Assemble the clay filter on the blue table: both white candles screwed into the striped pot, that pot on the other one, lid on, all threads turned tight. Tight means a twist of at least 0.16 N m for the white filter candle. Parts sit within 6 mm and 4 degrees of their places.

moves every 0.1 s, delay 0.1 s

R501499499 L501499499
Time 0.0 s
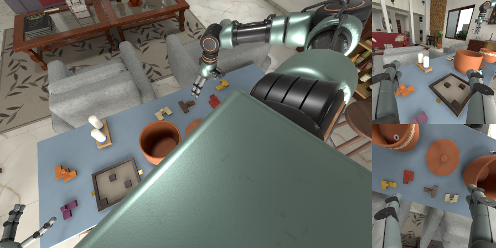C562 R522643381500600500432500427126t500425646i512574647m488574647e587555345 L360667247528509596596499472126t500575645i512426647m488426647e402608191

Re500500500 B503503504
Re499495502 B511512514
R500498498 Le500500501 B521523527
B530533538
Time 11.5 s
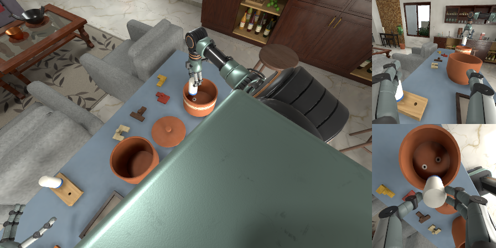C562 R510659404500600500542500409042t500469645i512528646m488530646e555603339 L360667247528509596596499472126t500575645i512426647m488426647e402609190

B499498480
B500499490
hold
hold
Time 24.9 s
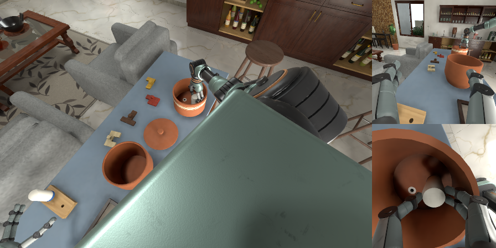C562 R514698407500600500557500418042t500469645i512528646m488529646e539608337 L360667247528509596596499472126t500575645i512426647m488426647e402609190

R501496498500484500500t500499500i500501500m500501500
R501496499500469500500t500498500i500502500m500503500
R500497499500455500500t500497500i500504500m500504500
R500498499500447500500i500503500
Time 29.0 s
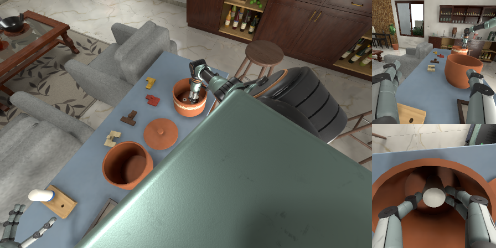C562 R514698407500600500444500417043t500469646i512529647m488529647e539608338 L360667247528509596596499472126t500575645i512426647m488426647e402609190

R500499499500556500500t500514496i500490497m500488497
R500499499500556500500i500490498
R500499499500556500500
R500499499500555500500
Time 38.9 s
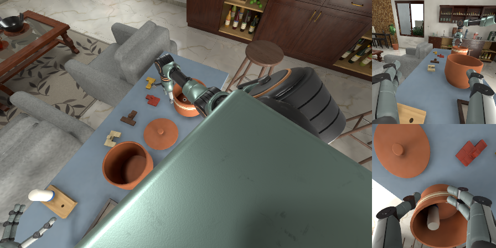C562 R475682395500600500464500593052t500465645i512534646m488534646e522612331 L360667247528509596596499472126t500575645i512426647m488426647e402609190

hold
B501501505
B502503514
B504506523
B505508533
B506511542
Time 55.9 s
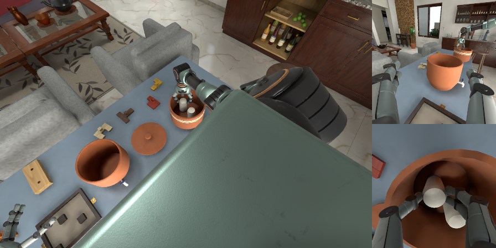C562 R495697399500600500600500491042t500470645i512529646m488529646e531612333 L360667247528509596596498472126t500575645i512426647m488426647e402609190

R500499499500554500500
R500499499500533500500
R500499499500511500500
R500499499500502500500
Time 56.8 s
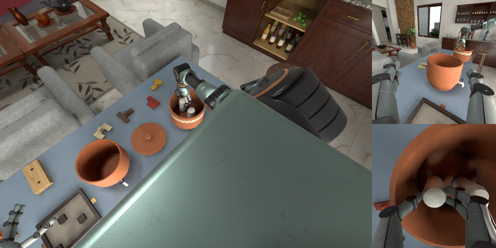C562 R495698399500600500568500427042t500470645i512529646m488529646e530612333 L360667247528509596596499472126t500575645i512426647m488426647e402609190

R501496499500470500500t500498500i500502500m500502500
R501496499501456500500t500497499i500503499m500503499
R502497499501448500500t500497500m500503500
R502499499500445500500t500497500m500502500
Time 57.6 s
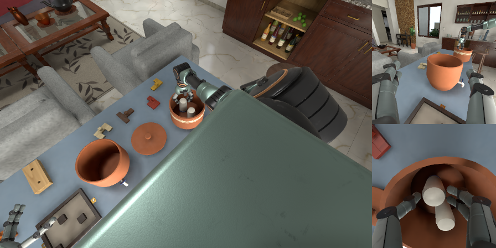C562 R495696399500600500590500543051t500465646i512533646m488533647e531612332 L360667247528509596596498472126t500575645i512426647m488426647e402609190

R501499499500445500500
R501499499500444500500
R501499500500443500500
R501499500500445500500
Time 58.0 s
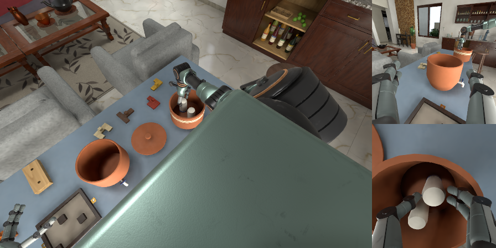C562 R495697399500600500526500597051t500465646i512534646m488533647e531612332 L360667247528509596596499472126t500575645i512426647m488426647e402609190

R501499499500444500500
R500499499500444500500
R500499500500444500500
R500499500500443500500
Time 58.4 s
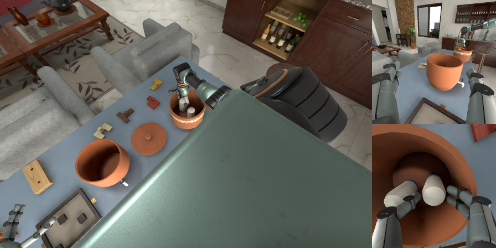C562 R495697399500600500446500584051t500465646i512533646m488533647e531612332 L360667247528509596596499472126t500575645i512426647m488426647e402609190

R501499500500445500500m500501500
R501499499500443500500m500502500
R501499499500444500500
R501499499500443500500
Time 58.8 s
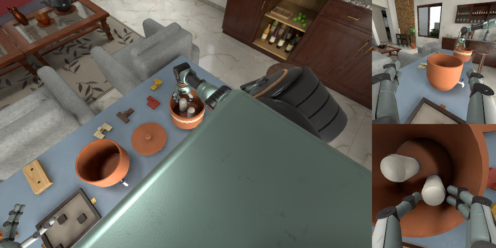C562 R495697399500600500401500514051t500465646i512534646m488533647e532612332 L360667247528509596596498472126t500575645i512426647m488426647e402609190

R501498499500443500500
R501498499500444500500
R501499499500444500500
R501499500500445500500
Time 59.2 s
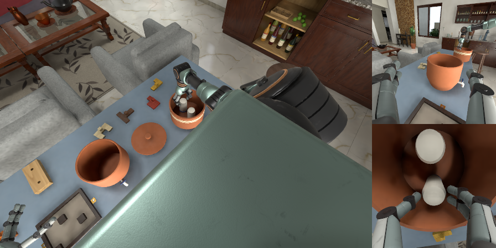C562 R495696399500600500426500433052t500465646i512534646m488534646e532612332 L360667247528509596596499472126t500575645i512426647m488426647e402609190

R501499500500443500500
R501500499501444500500
R501501499501447500500
R501501499500468500500
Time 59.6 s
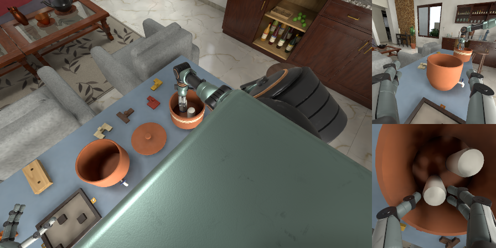C562 R495697399500600500501500400052t500465646i512534646m488534646e532612332 L360667247528509596596498472126t500575645i512426647m488426647e402609190

R500499499500488500500
R500499499
hold
Rt500504500i500496500m500496500
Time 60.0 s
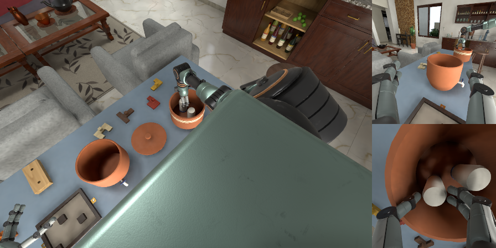C562 R495697399500600500530500404052t500465646i512534646m488534646e531612332 L360667247528509596596498472126t500575645i512426647m488426647e402609190

R501500499t500505500m500495500
R501501499500501500500t500505500i500495500
R501500499500506500500t500505500i500495500m500495500
R501499499500514500500t500502499i500499500m500499500
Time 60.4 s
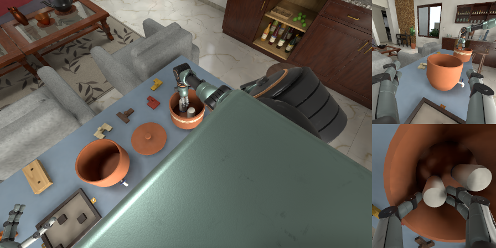C562 R495697399500600500528500404045t500469646i512531646m488531647e531612333 L360667247528509596596499472126t500575645i512426647m488426647e402609190

R501500499500531500500t500507498i500496499m500495499
R501500499500547500500t500512496i500492498m500491498
R501499499500553500500t500514496i500491498m500490497
R501499499500554500500t500514497i500490498m500490498
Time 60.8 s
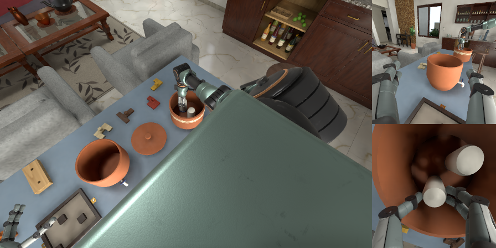C562 R495697399500600500475500403043t500470645i512530646m488530646e531612333 L360667247528509596596498472126t500575645i512426647m488426647e402609190

R500499499500556501500
R500499499500555501500
R500499499500555500500
R500499500500555500500
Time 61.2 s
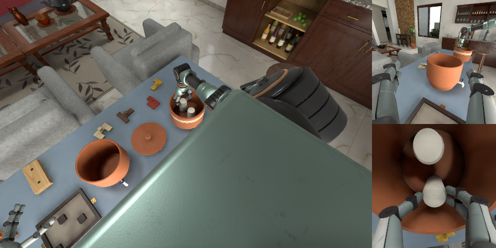C562 R495698399500600500411500454042t500470645i512530646m488529646e531612333 L360667247528509596596499472126t500575645i512426647m488426647e402609190

R500499500500555500500
R500499500500555501500
R500499500500556501500
R500499500500555500500
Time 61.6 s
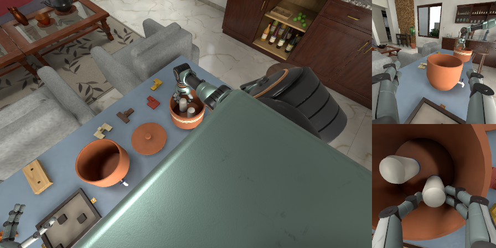C562 R495698399500600500406500535042t500470645i512529646m488529646e531612333 L360667248528509596596499472126t500575645i512426647m488426647e402609190

R500499500501555500500
R500499500501554500500
R500499500500555501500
R500499501500556501500
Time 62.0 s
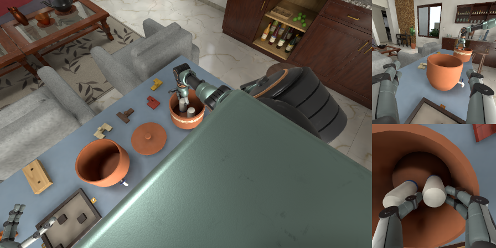C562 R495698399500600500464500593042t500470645i512529646m488529646e531612333 L360667248528509596596499472126t500575645i512426647m488426647e402609191

R501499501501555500500
R501499500501556500500
R501500500501556500500
R501500501500555500500
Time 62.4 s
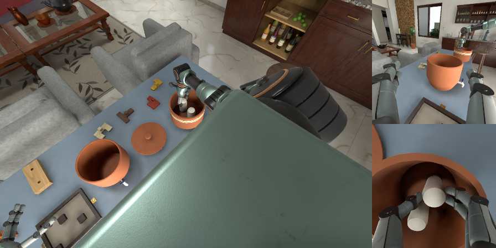C562 R495698399500600500546500589042t500470645i512529646m488529646e531612333 L360667248528509596596499472126t500575645i512426647m488426647e402609190

R501499501500554500500
R501499500501555500500
R501500500501555500500
R501500500500556500500
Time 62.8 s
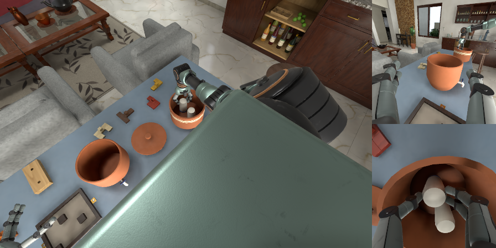C562 R495698399500600500597500526042t500470645i512529646m488529646e531612333 L360667248528509596596498472126t500575645i512426647m488426647e402609190

R501499500500555500500
R501500500500556500500
R501500500500554500500
R501499499500538500500
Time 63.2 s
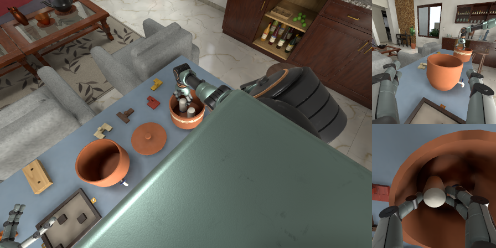C562 R495698399500600500584500446042t500470645i512530646m488529647e531612333 L360667248528509596596498472126t500575645i512426647m488426647e402609190

R501499499500517500500
hold
hold
Rt500512497i500491498m500491498
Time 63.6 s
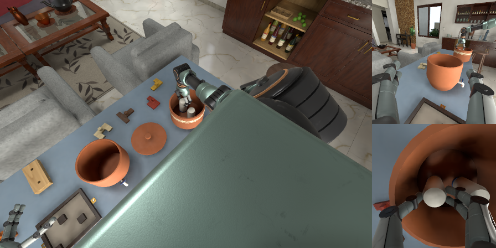C562 R495698399500600500568500427042t500470645i512530646m488529647e531612333 L360667247528509596596499472126t500575645i512426647m488426647e402609190

R501498499500497500500t500505499i500496499m500496499
R501497499500485500500t500499500i500501500m500501500
R501496499500470500500t500498500i500502500m500502500
R501496500500456500500t500497500i500503500m500503500
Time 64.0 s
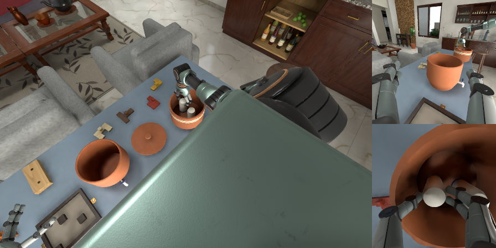C562 R495698398500600500579500439045t500469646i512531646m488530647e531612332 L360667247528509596596498472126t500575645i512426647m488426647e402609190

R501497500500447500500t500497500i500503500m500503500
R501499499500445500500t500497500i500502500
R501500499500444500500
R501500499500443500500
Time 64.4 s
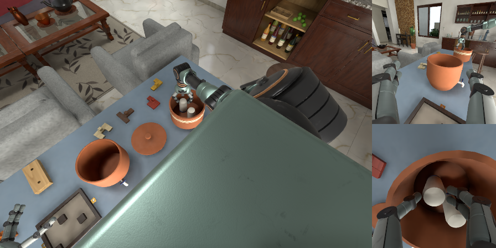C562 R495697399500600500599500512050t500466646i512533646m488533647e531612333 L360667247528509596596498472126t500575645i512426647m488426647e402609190

R501499499500443500500
R501498499500443500500
R501499499500443500500
R501499499500445500500
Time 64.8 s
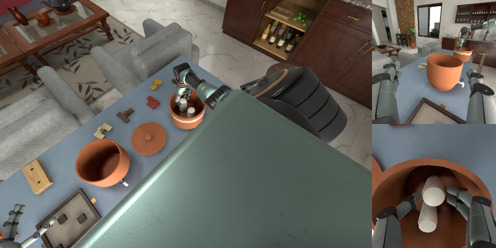C562 R495697399500600500555500583051t500465646i512533646m488533647e531612333 L360667247528509596596499472126t500575645i512426647m488426647e402609190

R500499499500444500500
R501499500500444500500
R501499500500444500500
R500499500500444501500i500502500
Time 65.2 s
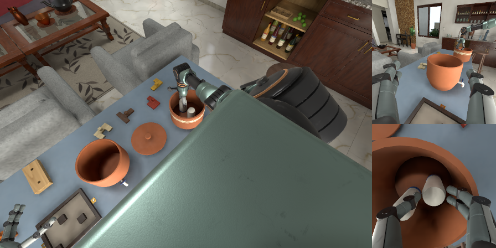C562 R495697399501600500474500597050t500465646i512532646m488533647e531612333 L360667247528509596596499472126t500575645i512426647m488426647e402609190

R500499499500443500500
R500499500500443500500m500501500
R500499500500444500500
R500499500500444500500
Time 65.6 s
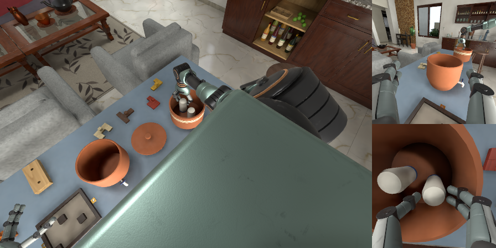C562 R495697399500600500410500543051t500465646i512534646m488532647e531612333 L360667247528509596596499472126t500575645i512426647m488426647e402609190

R501499499500444500500m500502500
R501499499500443500500m500501500
R502499499500444500500
R501499499500444500500
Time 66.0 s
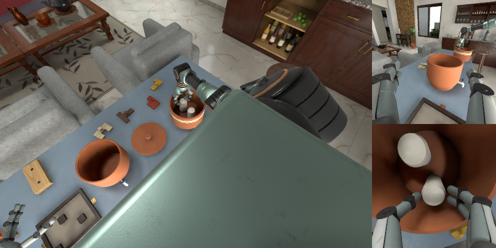C562 R495697399500600500408500460052t500465646i512534646m488534647e531612333 L360667247528509596596498472126t500575645i512426647m488426647e402609190

R501499499500444500500
R501499499500445500500
R501499499500444500500
R501499500501443500500
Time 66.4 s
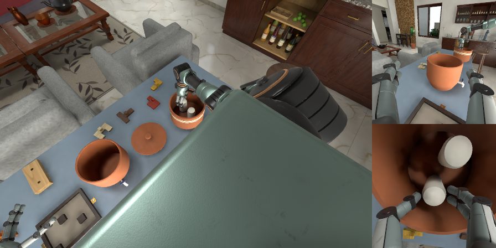C562 R495697399500600500468500405052t500465646i512534646m488534646e531612333 L360667247528509596596498472126t500575645i512426647m488426647e402609190

R501500500501447500500
R501500499500468500500
R500500499500488500500
R501499499500498500500
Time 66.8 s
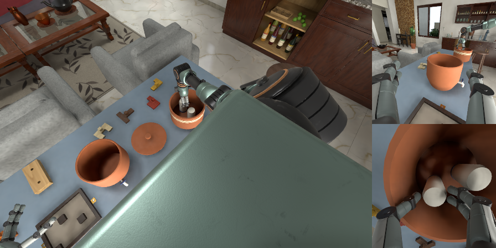C562 R495697399500600500529500404052t500465646i512534646m488534646e531612333 L360667247528509596596499472126t500575645i512426647m488426647e402609190

R501499499
Rt500504500i500496500m500496500
R501500499t500505500m500495500
R501501499500501500500t500505500i500495500
R501500499500506500500t500505500i500496500m500495500
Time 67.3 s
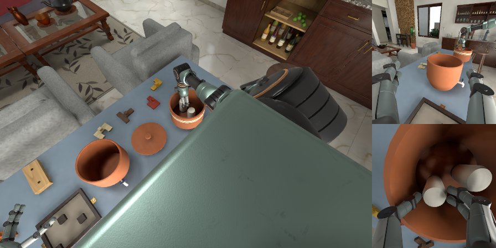C562 R495698399500600500529500404047t500468646i512532646m488532647e531612333 L360667247528509596596499472126t500575645i512426647m488426647e402609190

R501500499500514500500t500501500i500501500m500499500
R501500499500531500500t500505499i500497500m500496500
R500500499500547500500t500510497i500493499m500492498
R501500499500553500500t500514496i500490498m500489498
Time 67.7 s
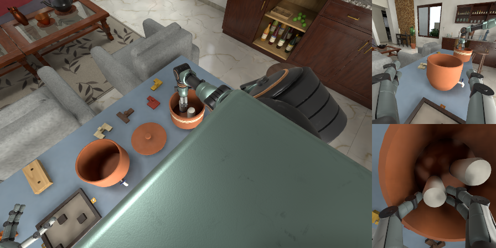C562 R495698399500600500504500400045t500469646i512531646m488531647e531612333 L360667247528509596596499472126t500575645i512426647m488426647e402609190

R501499499500555500500
R500499499500555500500t500514497i500490498m500489498
R500499499500555500500
R500499499500555501500
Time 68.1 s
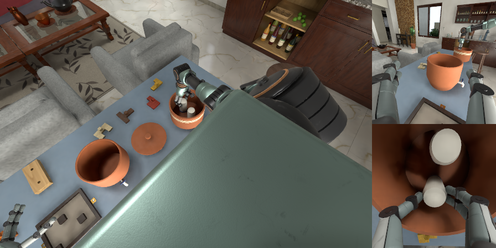C562 R495698399500600500429500429042t500470645i512530646m488529647e530612333 L360667247528509596596499472126t500575645i512426647m488426647e402609190

R500499499500556501500
R500499500500555500500
R500500500500555500500
R500500500501556500500
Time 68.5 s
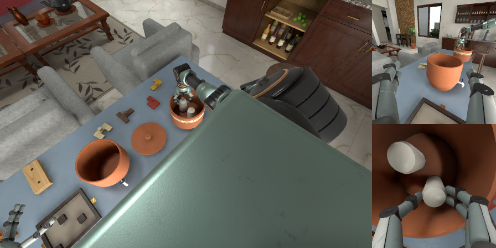C562 R495698399500600500400500504042t500470645i512529646m488529647e530612333 L360667247528509596596499472126t500575645i512426647m488426647e402609190

R500499500501556500500
R500499500500556501500
R500500500500555501500
R500500500500555500500
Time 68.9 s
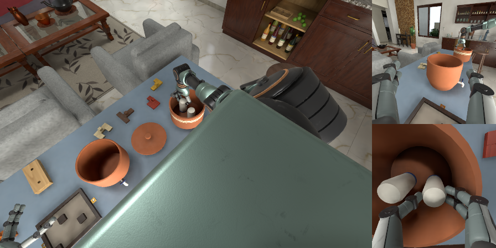C562 R495698399500600500437500578042t500470646i512529646m488529647e530612333 L360667248528509596596499472126t500575645i512426647m488426647e402609191

R500499500501555500500
R501499501501556500500
R501500501500555501500
R501500501500555500500
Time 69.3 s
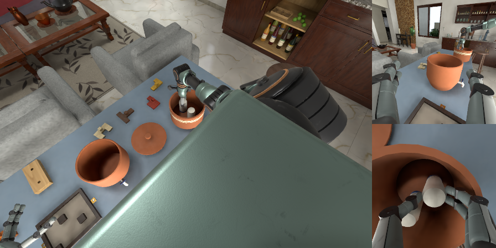C562 R495698399500600500515500599042t500470646i512529646m488529647e530612333 L360667248528509596596499472126t500575645i512426647m488426647e402609191

R501499500501556500500
R501499500501556500500
R501500501500555500500
R501500500500555500500
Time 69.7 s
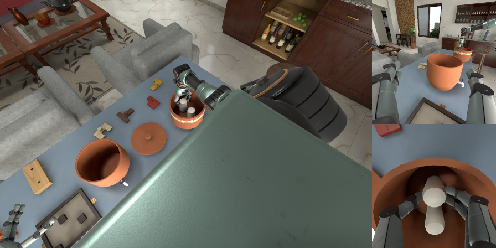C562 R495698399500600500584500554042t500470646i512529646m488529647e531612333 L360667248528509596596498472126t500575645i512426647m488426647e402609190

R501499500501556500500
R501500500500555500500
R501500500500555500500
R501500500500554500500
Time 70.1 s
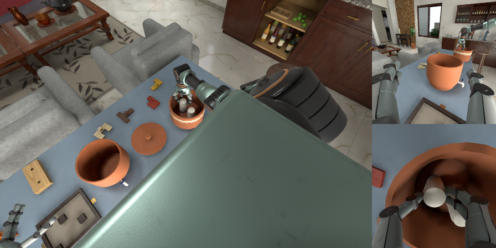C562 R495698399500600500597500474042t500470646i512529646m488529647e530612333 L360667248528509596596499472126t500575645i512426647m488426647e402609190

R501500500500538500500
R501499499500516500500
hold
hold
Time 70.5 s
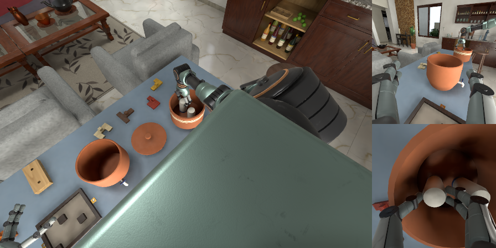C562 R495698399500600500568500427042t500470646i512530646m488529647e530612333 L360667248528509596596498472126t500575645i512426647m488426647e402609190

Rt500509498i500494499m500493499
R501498499500497500500t500502500i500498500m500498500
R501497499500484500500t500499500i500501500m500501500
R501496500500469500500t500498500i500502500m500502500
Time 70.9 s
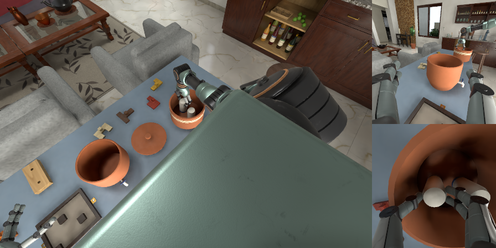C562 R495698399500600500569500428043t500470646i512530647m488530647e531612333 L360667247528509596596499472126t500575645i512426647m488426647e402609190

R501497500500456500500t500497500i500504500m500504500
R501498499500448500500t500497500
R501499499500445500500i500502500m500503500
R501499499500444500500
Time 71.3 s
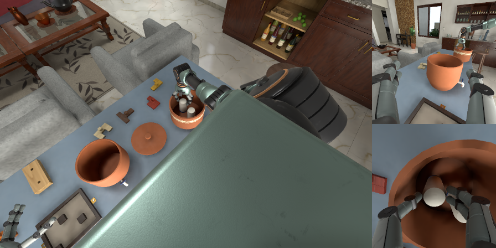C562 R495697399500600500598500481049t500467646i512533647m488533647e531612333 L360667247528509596596499472126t500575645i512426647m488426647e402609190

R501499499500445500500
R501499499500444500500
R501499499500443500500
R501499499500445500500
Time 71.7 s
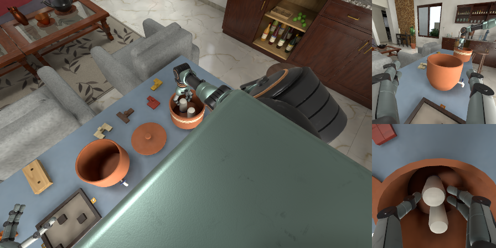C562 R495697399500600500579500562051t500465646i512534647m488534647e531612333 L360667247528509596596498472126t500575645i512426647m488426647e402609190

R500500499500445500500
R500500499500448500500
R501500500500467500500
R501500500500489500500
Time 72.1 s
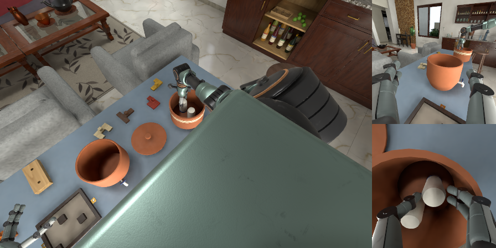C562 R495698399500600500508500600051t500465646i512534647m488534647e531612333 L360667247528509596596499472126t500575645i512426647m488426647e402609190

hold
Ri500501500
Rt500505500i500496500m500495500
Rt500506500i500495500m500494500
